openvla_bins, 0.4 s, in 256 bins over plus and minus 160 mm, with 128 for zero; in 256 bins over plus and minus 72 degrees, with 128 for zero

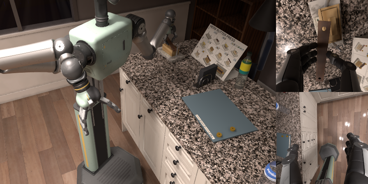R -144 107 1029, 38 82 43, -84 50 -22, 126, tips 0 -75 145, 23 74 147, 0 74 147, -23 74 147. L 254 -406 2101, 7 71 70, 97 -21 13, 23, tips 0 20 144, 23 -20 146, 0 -20 146, -23 -20 146. Base. Camera 1187, 1 -77 -63

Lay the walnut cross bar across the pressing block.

128 127 128 128 128 128 255 128 128 128 128 128 128 128 128 128 128 128 128 123 90 166 120 104 119 16 128 128 128 128 128 128 128 128 128 128 128 128 128 128 128
